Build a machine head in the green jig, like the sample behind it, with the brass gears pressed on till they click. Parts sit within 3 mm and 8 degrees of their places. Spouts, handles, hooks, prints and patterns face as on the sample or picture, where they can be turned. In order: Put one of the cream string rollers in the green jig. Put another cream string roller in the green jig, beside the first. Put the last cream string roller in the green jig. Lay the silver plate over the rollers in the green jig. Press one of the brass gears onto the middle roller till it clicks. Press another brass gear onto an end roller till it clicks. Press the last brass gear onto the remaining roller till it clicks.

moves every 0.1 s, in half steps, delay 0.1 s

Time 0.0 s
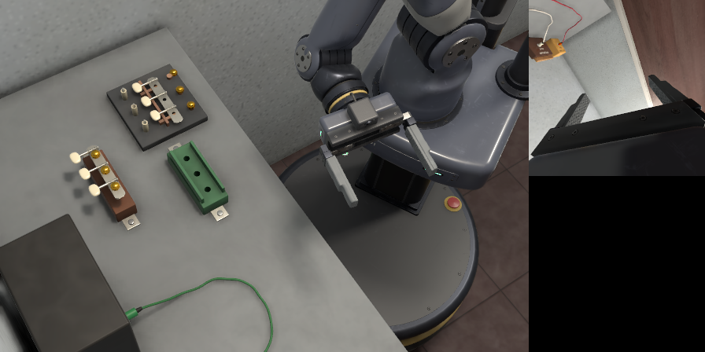C559 R553711370540507409591491539110e550626434

hold
R497502504500498502500
R490504508501496506500
R483508515504492513500
R478514522505486519500
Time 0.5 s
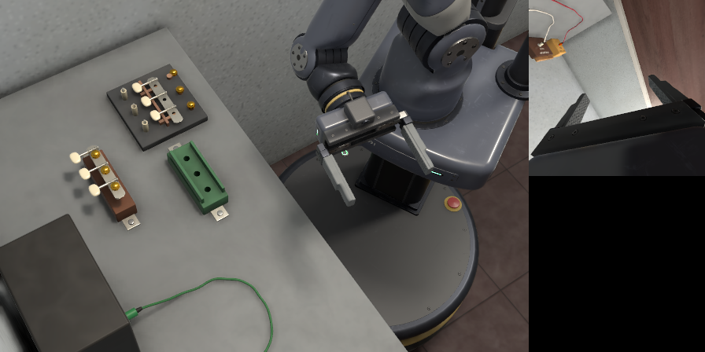C559 R551712372542510410591495542110e549626435

R471518527506482523500
R466520530507482528500
R466522532508480532500
R468522533508480532500
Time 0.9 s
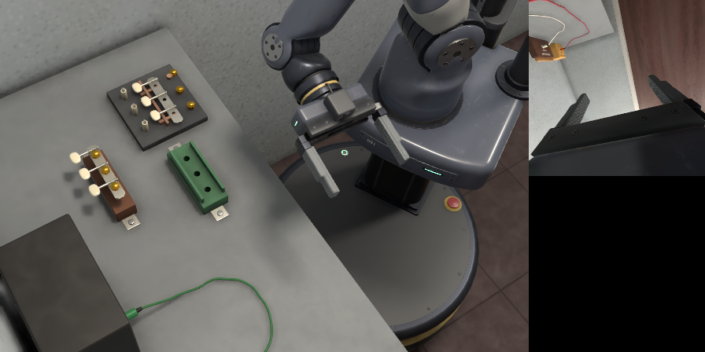C559 R544716379551524417583510554110e548626438

R466520530509480530500
R466520530509480530500
R466522532507480530500
R464522532507480530500
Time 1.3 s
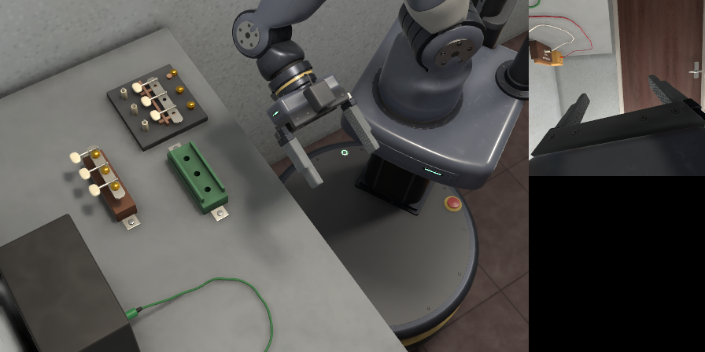C559 R536721386555541427570525567110e547626439

R464520532509480528500
R464520532509480530500
R464520532507480530500
R464520532507480530500
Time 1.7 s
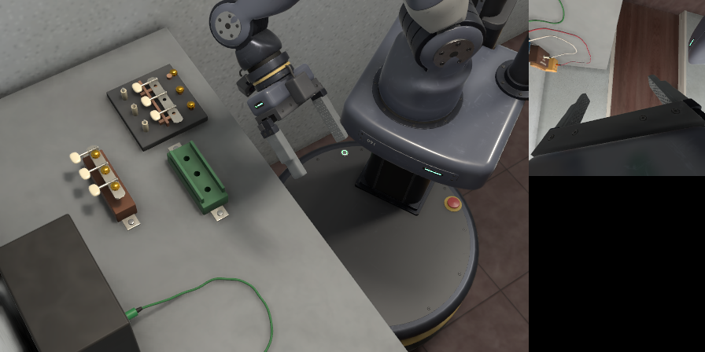C559 R528725392555557438553534578110e547626440

R462522532509480530500
R462522532508480532500
R462520532509480530500
R462518532509480530500
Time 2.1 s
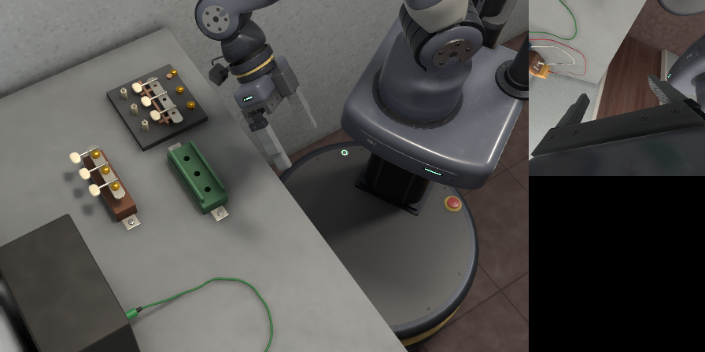C559 R519730399548572450531539587110e547626440

R462520532509480530500
R459520533507478530500
R459518533507478530500
R460518531509480530500
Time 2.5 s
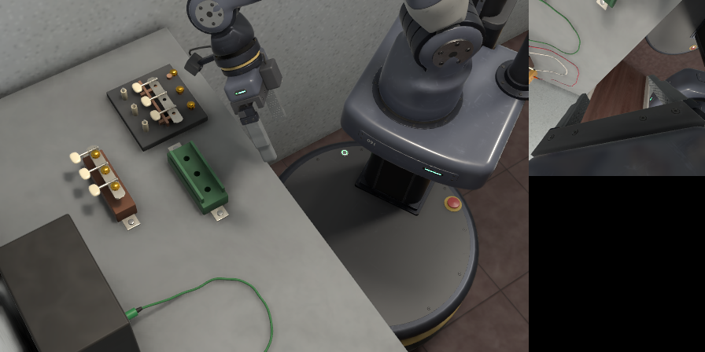C559 R511734406538584461508539592110e547626441

R460518531509482530500
R460518531509480530500
R460518531509480530500
R458518531509480530500
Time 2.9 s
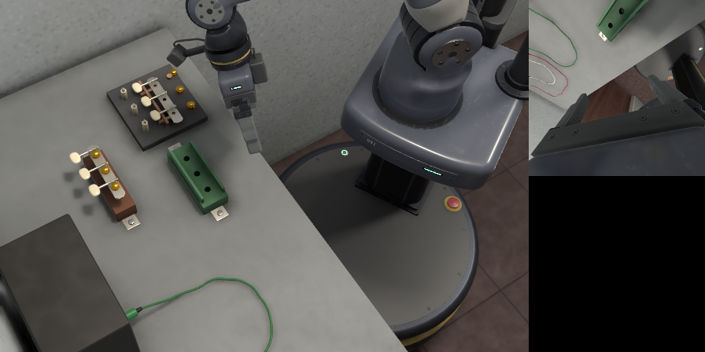C559 R501738413522593472486532594110e548626441

R458516531507480530500
R458516531507480530500
R458516531508480532500
R458516529509480530500
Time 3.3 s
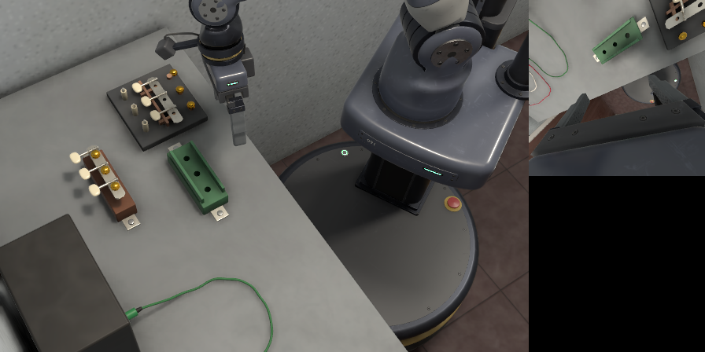C559 R492742420504598479466521591110e548625442

R460514529507480530500
R458516531507480530500
R460512527507482528500
R467512522508484524500
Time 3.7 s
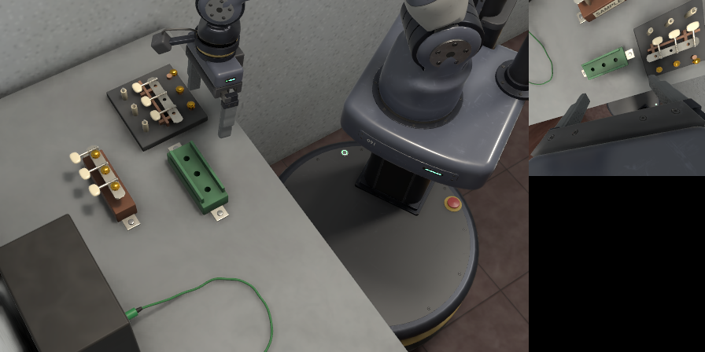C559 R483745426486598483449507586110e547626443

R476508518505490517500
R484504511502494511500
R491502504
R496502501
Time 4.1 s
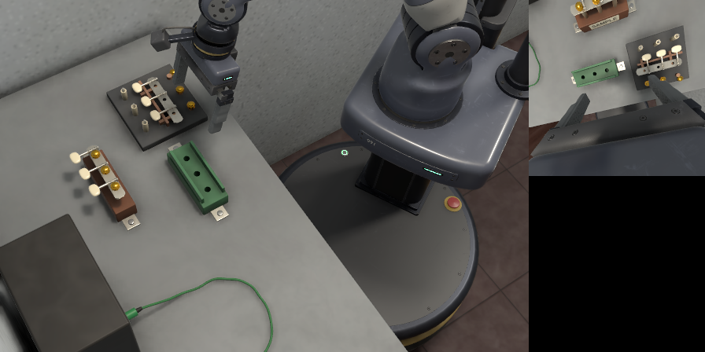C559 R479747429478596484444501583110e546626444

R500500502500500502500
hold
hold
hold
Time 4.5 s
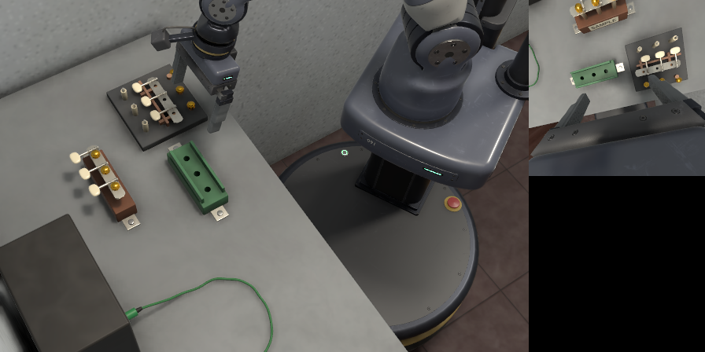C559 R479747429477596484444500583110e546626444

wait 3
R500488500
R496478501
R479476516
R457484533500500502460
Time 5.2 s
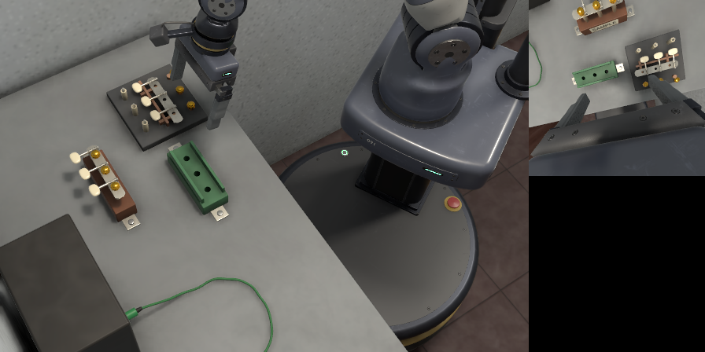C559 R477743430477596484444500583110e548626444

R440512548500502502460
R431538554498502502460
R424550557497500504460
R426550558499500504460
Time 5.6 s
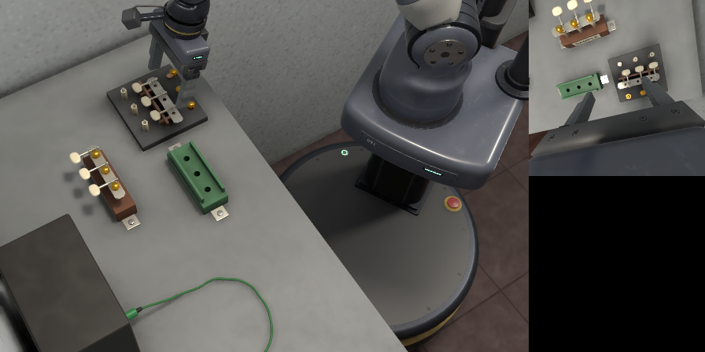C559 R462749442475595483445501583079e534632449

R433548555499502504460
R438544550499502504460
R455530534499500504466
R474518522500500502500
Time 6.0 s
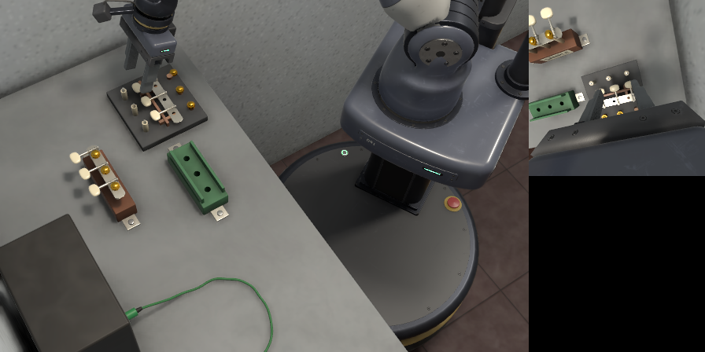C559 R449759452473595482445500583043e521641455

R488508512
R495504503
hold
hold
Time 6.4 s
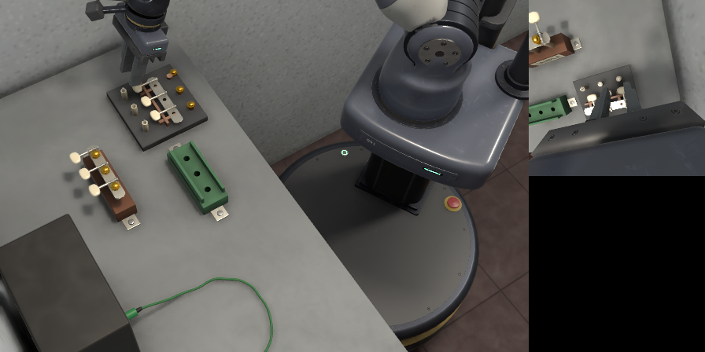C559 R447760453473595482445500584027e519643456

hold
hold
hold
R502498498
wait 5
R502498500
hold
hold
hold
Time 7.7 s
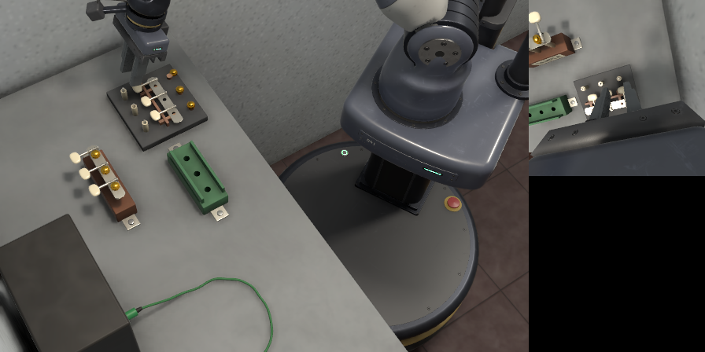C559 R447760453473595482445500584027e519642456

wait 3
R498506500
R494514497
R489526496
R485536495
R485538495500500502500
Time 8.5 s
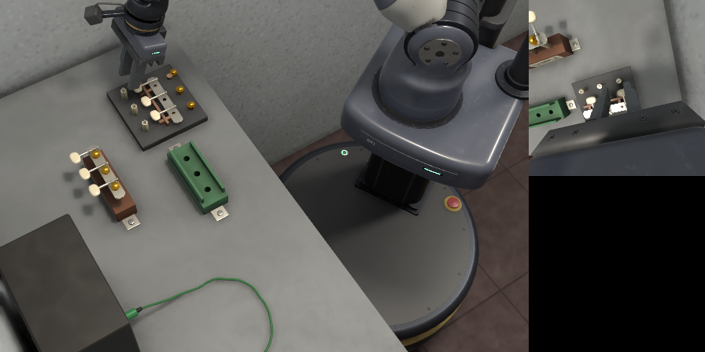C559 R445764453473595482445500584027e515646456

R489530496
R492520499
R496510499
hold
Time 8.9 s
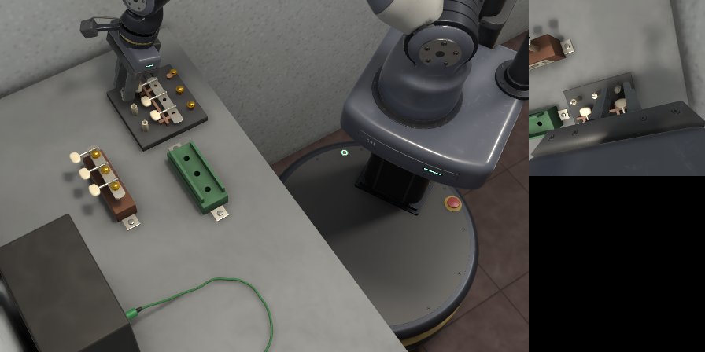C559 R442770452472594482445500584027e512650456

R500500498
R500500498500500500481
R502498500
hold
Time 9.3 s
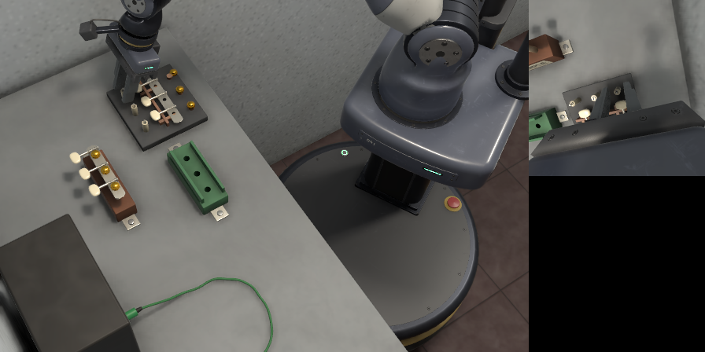C559 R442771452473594482445500584019e511650456

hold
hold
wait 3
R500488500
R500474498
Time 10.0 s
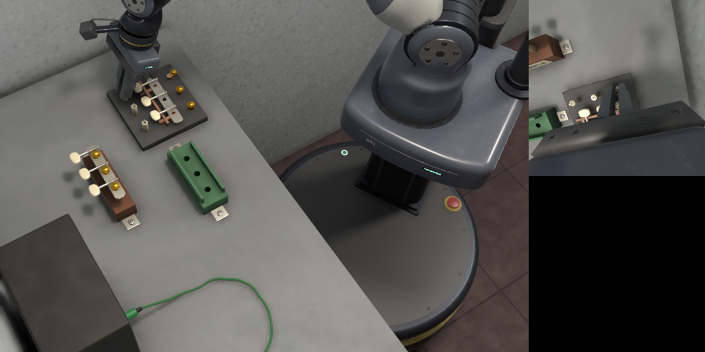C559 R442770452473594482445500584009e512649456

R503450496
R510436492
R531446465
R554466437
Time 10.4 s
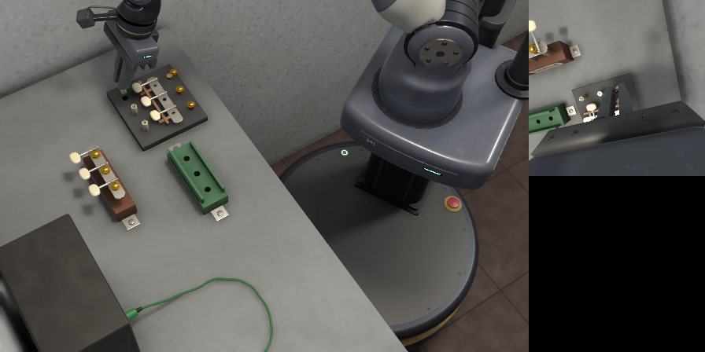C559 R444759450472594482445500584009e519642453

R565482423
R568492419
R568496419
R570496419
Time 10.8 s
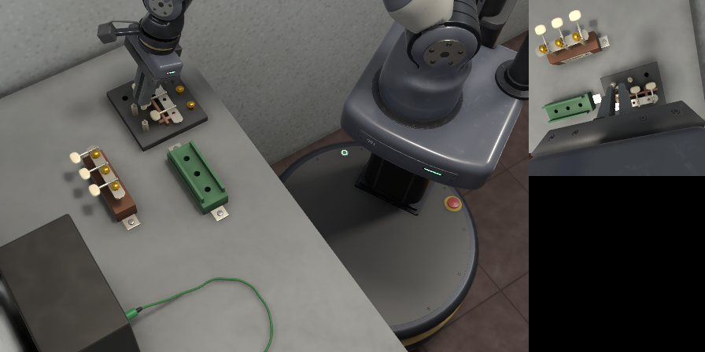C559 R458756434472594482445500584009e528635445

R570496417
R568498419
R568496419
R568498421
